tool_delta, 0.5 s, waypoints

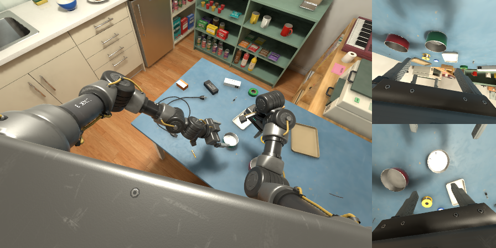R 306 683 359, -1 100 0, -52 0 85, 82. L 178 710 341, 74 64 18, -23 0 97, 110. Base. Camera 843, 0 87 49, 100 0 0

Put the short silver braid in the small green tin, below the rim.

done
